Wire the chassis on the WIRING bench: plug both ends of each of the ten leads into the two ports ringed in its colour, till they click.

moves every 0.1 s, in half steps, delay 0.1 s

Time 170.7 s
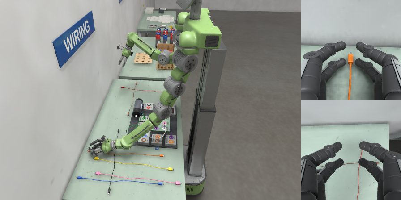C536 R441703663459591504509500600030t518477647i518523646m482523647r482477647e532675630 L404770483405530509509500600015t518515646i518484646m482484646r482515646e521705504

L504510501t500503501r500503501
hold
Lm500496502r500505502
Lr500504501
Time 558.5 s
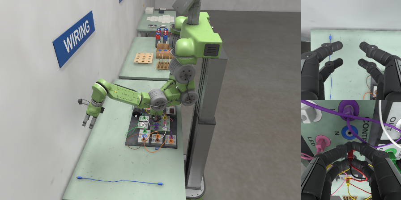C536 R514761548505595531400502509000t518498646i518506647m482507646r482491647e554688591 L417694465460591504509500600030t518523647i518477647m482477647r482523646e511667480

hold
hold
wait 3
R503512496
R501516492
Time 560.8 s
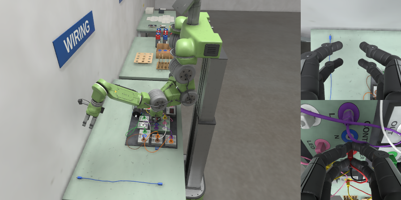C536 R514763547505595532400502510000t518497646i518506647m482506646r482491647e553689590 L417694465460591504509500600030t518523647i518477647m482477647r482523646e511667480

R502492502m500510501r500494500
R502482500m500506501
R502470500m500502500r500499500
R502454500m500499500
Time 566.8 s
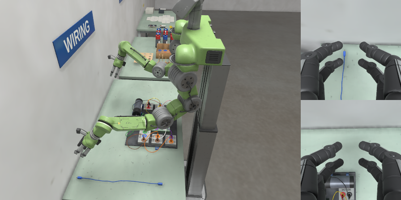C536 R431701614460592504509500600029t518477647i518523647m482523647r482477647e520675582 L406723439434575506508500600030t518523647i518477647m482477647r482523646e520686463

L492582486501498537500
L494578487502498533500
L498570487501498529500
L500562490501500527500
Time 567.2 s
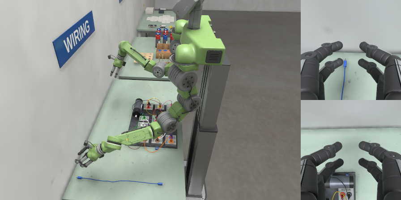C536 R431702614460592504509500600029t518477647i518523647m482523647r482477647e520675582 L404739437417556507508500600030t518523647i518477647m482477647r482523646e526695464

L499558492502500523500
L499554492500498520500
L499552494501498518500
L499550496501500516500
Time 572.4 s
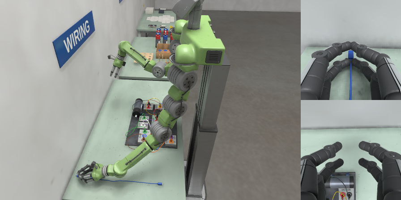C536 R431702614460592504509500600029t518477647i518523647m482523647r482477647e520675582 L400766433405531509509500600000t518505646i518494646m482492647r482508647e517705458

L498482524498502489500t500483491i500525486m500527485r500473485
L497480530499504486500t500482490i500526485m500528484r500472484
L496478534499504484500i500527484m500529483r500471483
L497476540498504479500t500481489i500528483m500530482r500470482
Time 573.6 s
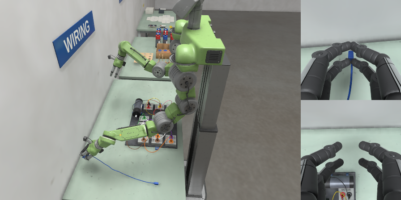C536 R431702614460592504509500600029t518477647i518523647m482523647r482477647e520675582 L402752460434573514521500598000t518504646i518495646m482493647r482508647e519695466

L545464586486514443500t500475483i500537473m500539472r500461472
L551466589486514443500t500474483i500538472m500540471r500460471
L561470589484514442500t500473482i500539471m500541470r500459470
L569472588482514442500i500540470m500541469r500458469
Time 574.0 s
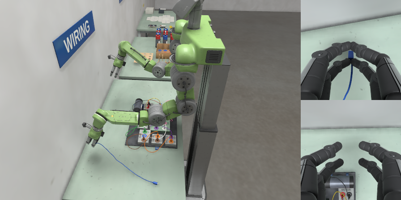C536 R431702614460592504509500600029t518477647i518523647m482523647r482477647e520675582 L412745477468594509530500596000t518504646i518494646m482493647r482508647e510685471

L581474588480516441500t500472481i500540469m500542468r500458468
L592478588480516443500t500471480i500541467m500543466r500457466
L602482584483514450500t500471479i500542466m500544465r500456465
L608486577485512461500t500470479i500543465m500545464r500455464
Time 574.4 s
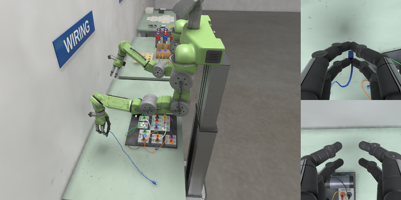C536 R431702614460592504509500600029t518477647i518523647m482523647r482477647e520675582 L430740495508600495539501592000t518504646i518495646m482493647r482508647e500674480

L618490568491510474500t500470478i500543464m500545463r500455463
L625494560497506485500t500469477i500544462m500546461r500454461e563500512
L630500546501504492500i500545461m500547460r500453460e580520494
Re498498502 L632508536t500468476i500545460m500547459r500453459e587532481
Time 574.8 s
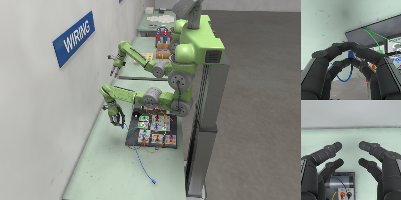C536 R431702614460592504509500600029t518477647i518523647m482523647r482477647e520675582 L454737510525596485546502589000t518503645i518494646m482493647r482508647e508669486

L634518523t500467475i500546459m500548458r500452458
L626526509i500547458m500549457r500451457
L593524501t500466473i500547456m500549455r500451455
L557518498i500548455m500550454r500450454
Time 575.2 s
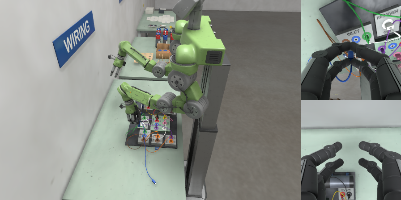C536 R431701614460592504509500600029t518477647i518523647m482523647r482477647e520675582 L481740515525596485547501588000t518503645i518495646m482493647r482508647e528673480

L527510499t500465472i500548454m500550453r500450453
Li500549453m500551452r500449452
Lt500464471i500549452m500551450r500449450
Lt500464470i500550451e498534502
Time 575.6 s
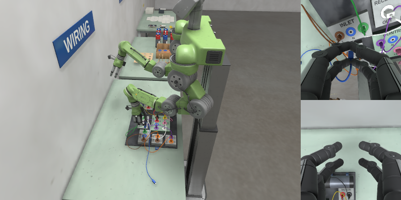C536 R431702614460592504509500600029t518477647i518523647m482523647r482477647e520675582 L488742515527595486547500588000t518503645i518494646m482493647r482508647e532674477

L504500499
hold
L505500497
Le500536500
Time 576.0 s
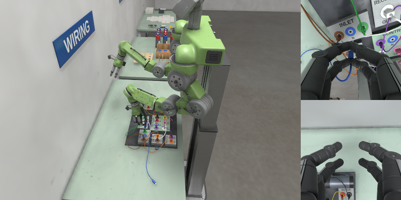C536 R431702614460592504509500600029t518477647i518523647m482523647r482477647e520675582 L488742515527595486547500588000t518503645i518494646m482493647r482508647e532674477

hold
L502500498
hold
L502500498
L502502498
L498530502498500500500
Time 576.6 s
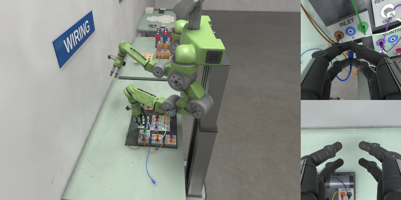C536 R431702614460592504509500600029t518477647i518523647m482523647r482477647e520675582 L488743514527595486547499588000t518503645i518494646m482493647r482508647e533675477

L491566502496500501500
L491574502
L494558501
L498538500
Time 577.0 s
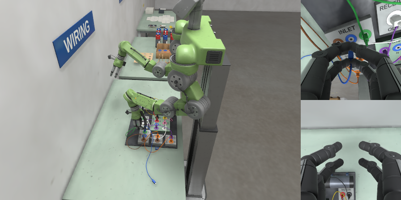C536 R431702614460592504509500600029t518477647i518523647m482523647r482477647e520675582 L487753515528595484547501588000t518503645i518494646m482493647r482508647e530680479

L502526498
L505518497
L502514498
L502512498
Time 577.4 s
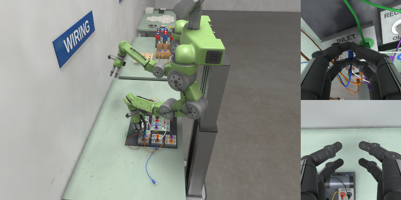C536 R431702614460592504509500600029t518477647i518523647m482523647r482477647e520675582 L487760515527595484547501588000t518503645i518494646m482493647r482508647e529683479

L505512497
hold
hold
hold
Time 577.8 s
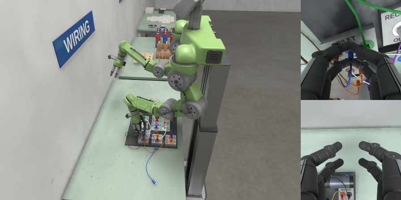C536 R431702614460592504509500600029t518477647i518523647m482523647r482477647e520675582 L486761515527595484547501588000t518503645i518494646m482493647r482508647e529683479

hold
L507510495
L507516495
L509520494
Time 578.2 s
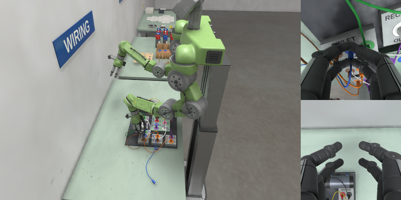C536 R431702614460592504509500600029t518477647i518523647m482523647r482477647e520675582 L486762515527595484547501588000t518503645i518494646m482493647r482508647e529683479

L512522492
L512520492
L512524492
L514524490
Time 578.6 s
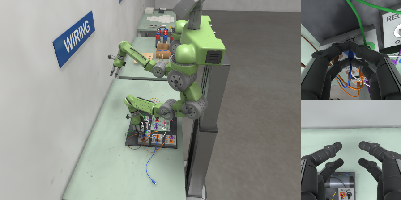C536 R431702614460592504509500600029t518477647i518523647m482523647r482477647e520675582 L486763515527595484547501588000t518503645i518494646m482493647r482508647e529684479

Le509528494
L509516494r500449450e509522494
L507508495e507514495
L507506495e507506495
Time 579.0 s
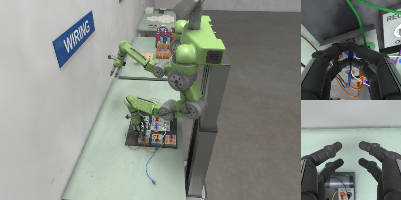C536 R431702614460592504509500600029t518477647i518523647m482523647r482477647e520675582 L486763515527595484547501588000t518503645i518494646m482493647r482508647e529685479

Le505502497
hold
hold
L505502497t500465471i500549452m500551451r500449451
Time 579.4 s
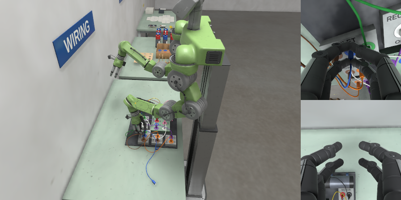C536 R431702614460592504509500600029t518477647i518523647m482523647r482477647e520675582 L486763515527595485547501588000t518503645i518494646m482493647r482508647e529686479

L502500498t500474481i500540467m500542466r500458466
Lt500494495i500516490m500518489r500482489
L502498498t500510501i500494500m500496499r500504499
L502496498t500510502i500491501m500492500r500507500
L502490498m500492501r500508501
L502480498t500505501m500494501r500505501
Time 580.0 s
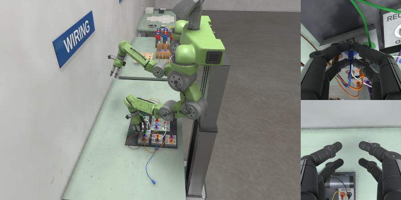C536 R431702614460592504509500600029t518477647i518523647m482523647r482477647e520675582 L486763515527595484547501588003t518511646i518491645m482490646r482511646e529686479

L502470498t500503500m500499500r500502500
L502456498t500502500
L498444500t500499500r500499500
L483446503500498498500t500499500
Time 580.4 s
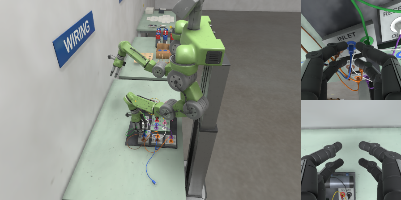C536 R431702614460592504509500600029t518477647i518523647m482523647r482477647e520675582 L487756515527595485547501588014t518516647i518486647m482485647r482515646e530683478

L462450509500496498500
L437442509500494498500
L418428505500492498500e435466531
L407424497500492500500e430464528
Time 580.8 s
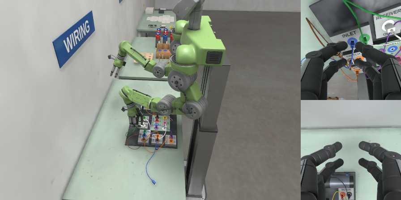C536 R431701614460592504509500600029t518477647i518523647m482523647r482477647e520675582 L479744517528595486544501590013t518515647i518486647m482485647r482514647e524676482

L405426487500490502500t500503500i500497500m500497500r500503500
L407432473502490502500i500496500r500504500
L408436461501490504500r500503500
L410440449502488511500t500501500
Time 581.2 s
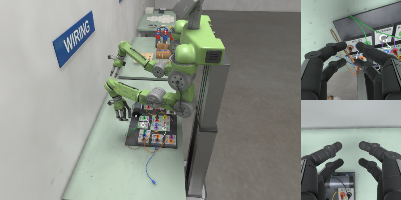C536 R431702614460592504509500600029t518477647i518523647m482523647r482477647e520675582 L458729514529595488538500593017t518517647i518484647m482483646r482516647e509667486

L414442439505488517500
L419448430508488522500
L423452423507488528500
L428456414506488532500
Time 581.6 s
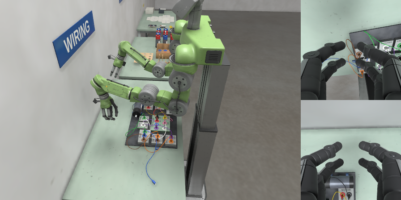C536 R431702614460592504509500600029t518477647i518523647m482523647r482477647e521675582 L438717502520598494529500596020t518518647i518482647m482482647r482518647e500662483

L435460409508490534500
L445464402508488536500
L452468398506488536500
L463474390505488538500
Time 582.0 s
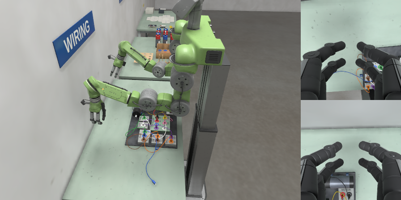C536 R431702614460592504509500600029t518477647i518523647m482523647r482477647e521675582 L425709486500600500522500598020t518518647i518482647m482482647r482518647e500665475

L472478385505488538500
L487482382504490535500
L499486386502490531500
L508492414500492522500
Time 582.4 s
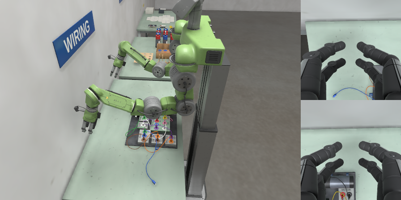C536 R431702614460592504509500600029t518477647i518523647m482523647r482477647e521675582 L416703459470595504512500599020t518518647i518482647m482482647r482518647e506671466

Re498498500 L507496450499496514500e513528486
L506498481
L503500494
hold
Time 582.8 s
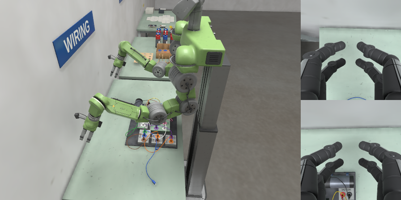C536 R431702614460592504509500600029t518477647i518523647m482523647r482477647e521675582 L416702446459591504509500600020t518518647i518482647m482482647r482518647e510677462

hold
hold
hold
L502498500
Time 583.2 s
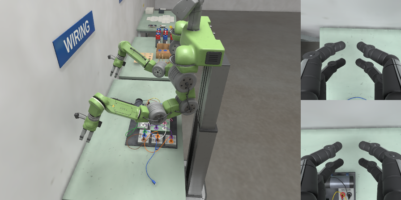C536 R431702614460592504509500600029t518477647i518523647m482523647r482477647e521675582 L416702446460591503509500600020t518518647i518482647m482482647r482518647e510677462

hold
L502498502
hold
hold
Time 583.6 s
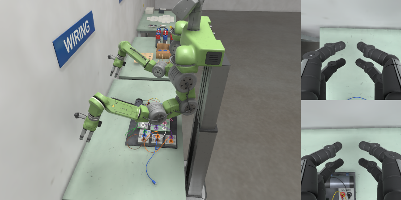C536 R431702614460592504509500600029t518477647i518523647m482523647r482477647e521675582 L416702446460591503509500600020t518518647i518482647m482482647r482518647e510676462

L502498498
B500498500
B500490500
B500478500
B500466500
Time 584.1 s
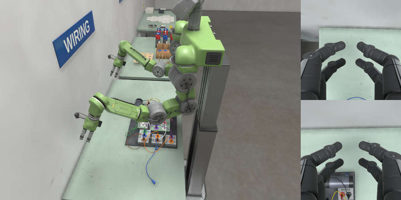C536 R431701615460592504509499600029t518477647i518523647m482523647r482477647e521675584 L416703448460591504509500600020t518518647i518482647m482482647r482518647e510676464

B500456500
B500449500
B500444500
B500441500
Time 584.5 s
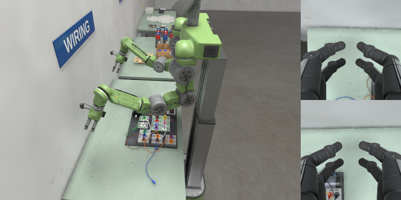C536 R433702636460592504509500600029t518477647i518523647m482523647r482477647e522675601 L418702469460591503509500600020t518518647i518482647m482482647r482518647e511676481

B500441500
B499443500
B499448500
B500456500
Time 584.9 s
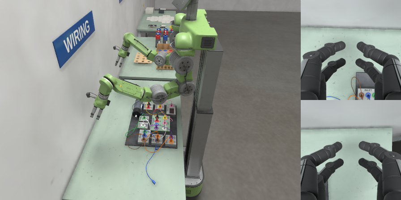C536 R435702661460592504509500600029t518477647i518523647m482523647r482477647e525675626 L420702493460591503509500600020t518518647i518482647m482482647r482518647e514676506

B500465500
B500475500
B500486500
hold
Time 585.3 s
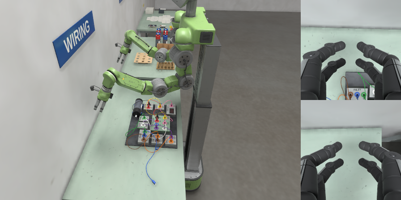C536 R437702676460592503509500600029t518477647i518523647m482523647r482477647e526675642 L422702508460591503509501600020t518518647i518482647m482482647r482518647e515676522

hold
hold
hold
hold
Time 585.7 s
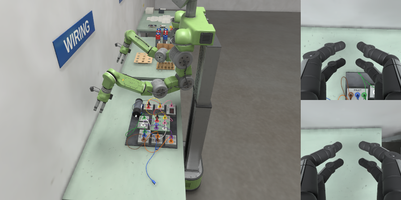C536 R436701674460592504509500600029t518477647i518523647m482523647r482477647e526675643 L422702506460591503509500600020t518518647i518482647m482482647r482518647e515676523

hold
R503502505 L503500505
R502510500e498510500 L502510500e498510500
R503520496e498524500 L503522496e498524500
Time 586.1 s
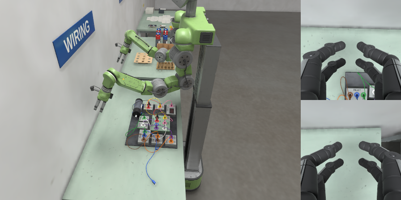C536 R437702676460592504509500600029t518477647i518523647m482523647r482477647e526675643 L422702508460591503509501600020t518518647i518482647m482482647r482518647e515676523

R501532496e498536500 L503534496e498536500
R500542498e498542500 L502544498e498542500
R502552500e500548500 L502552500e500546500
R504552501e500548500 L502550500e500548500
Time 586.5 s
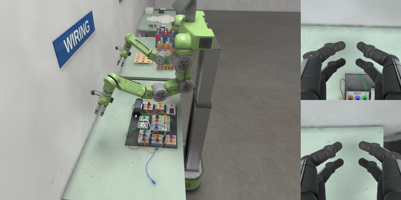C536 R436710675460592504509500600029t518477647i518523647m482523647r482477647e526682643 L422711507460591503509500600020t518518647i518482647m482482647r482518647e515683523

R504546501e500546500 L502546500e498546500
R502542500e498544500 L502542500e498544500
R502540498e498544502 L502542500e498544500
R502542498e498544500 L502544500e498546500
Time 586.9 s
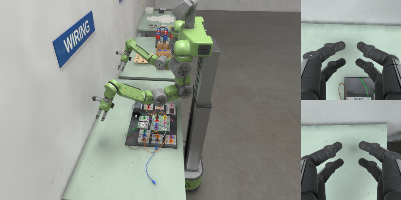C536 R437721675460592504509500600029t518477647i518523647m482523647r482477647e527692643 L422721507460591503509500600020t518518647i518482647m482482647r482518647e516693523

R502544498e498546500 L502544500e498546500
R502546500e498546500 L502544500e498546500
R502542500e498544502 L502542500e498544500
R502542500e498544502 L502542498e498544500
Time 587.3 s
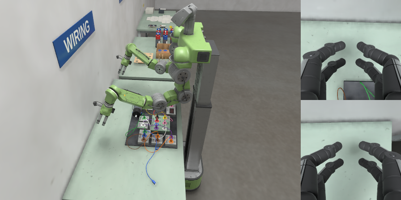C536 R437731675460592504509500600029t518477647i518523647m482523647r482477647e527702643 L422731507460591503509500600020t518518647i518482647m482482647r482518647e516703523

R502544500e498546500 L502544498e498544500
R502544498e498546500 L502544498e498546500
R502542498e498544500 L502542500e498544500
R502538500e498542502 L502538500e498542500
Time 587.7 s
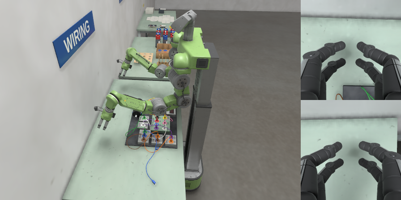C536 R437740675460592504509500600029t518477647i518523647m482523647r482477647e527711643 L422741507460591503509500600020t518518647i518482647m482482647r482518647e516713523

R502530500e496536501 L502530500e496538499
R502516500e496524501 L502516500e496524499
hold
hold
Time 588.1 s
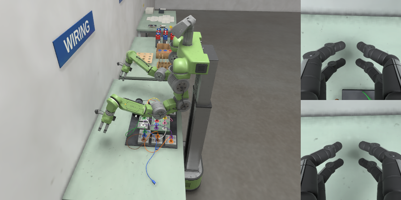C536 R437746675460592504509500600029t518477647i518523647m482523647r482477647e526719643 L422746507460591503509500600020t518518647i518482647m482482647r482518647e515721523

L521494484501516496500t500501500i500499500m500499500r500501500
L539488465499532492500t500505500i500495500m500495500r500505500
L549488452496542487500
L554492451493550480500m500496500
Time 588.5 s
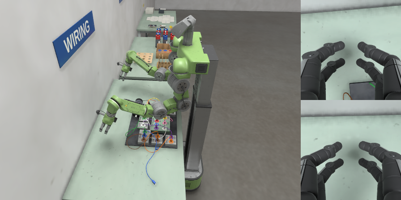C536 R437746675460592504509500600029t518477647i518523647m482523647r482477647e526719643 L427745503464593509524500597025t518521647i518480647m482480647r482520647e516719521

L551498455490552476500
L546502462487550473500
L541504467481548472500
R502500500 L538506470479548472500
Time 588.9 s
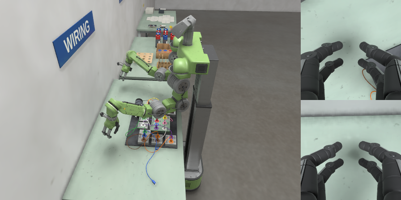C536 R437746675460592504509500600029t518477647i518523647m482523647r482477647e526719643 L438745493485598510558500582029t518523647i518477647m482477647r482523647e513713516

L537506474476548475500
L539508477474546477500
L541510477473546481500
L541510475473548483500
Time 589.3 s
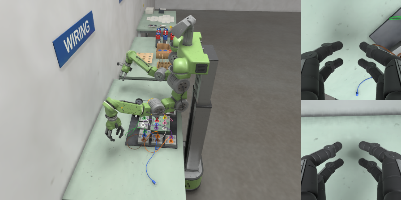C536 R437746675460592504509500600029t518477647i518523647m482523647r482477647e526719643 L446746487503600494583501556029t518523647i518477647m482477647r482523647e511710517

L544512471474550487500
L544512470476550489500e536548517
L547512468479550494500
L549510466482548497500
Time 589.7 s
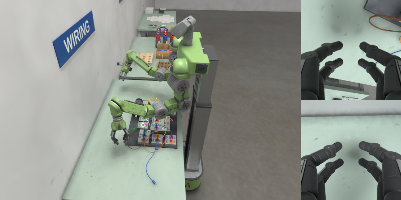C536 R437746675460592504509500600029t518477647i518523647m482523647r482477647e526719643 L455749480506596474597500522029t518523647i518477647m482477647r482523647e517718520

L551510465486546497500e553540512
Re500494500 L550512460490546498500e557526511
L551510456496546499500
L553510455500546500500
